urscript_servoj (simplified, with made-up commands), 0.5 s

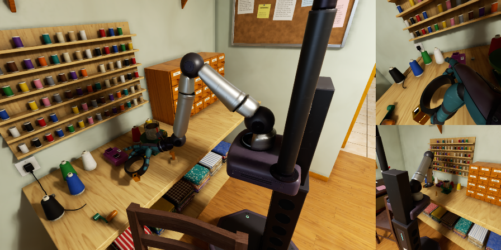R joints -5 53 10 115 -19 -54 60, 573 231 117, 27 79 -55, 96 -26 11, 96, tips 0 -11 120, 26 141 100, 3 108 126, -16 104 123, -34 117 93. Torso joints 717. Base. Camera -26 719 708, 44 -75 -49, -88 -47 -7
servoj([-0.0945, 0.9199, 0.1717, 2.0031, -0.3265, -0.9350, 1.0461])
rq_move(0)
set_thumb([0.000, -0.011, 0.120])
set_index([0.026, 0.141, 0.100])
set_middle([0.003, 0.108, 0.126])
set_ring([-0.016, 0.104, 0.123])
set_little([-0.034, 0.117, 0.093])
set_torso([0.717])
set_base([0.000, 0.000, 0.0000])

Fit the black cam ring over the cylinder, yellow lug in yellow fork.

servoj([-0.0775, 0.5324, 0.1415, 2.1141, -0.0789, -0.6888, 1.0708])
set_thumb([0.001, 0.019, 0.123])
set_index([0.026, 0.140, 0.101])
set_middle([0.004, 0.091, 0.127])
set_ring([-0.015, 0.083, 0.124])
set_little([-0.034, 0.118, 0.092])
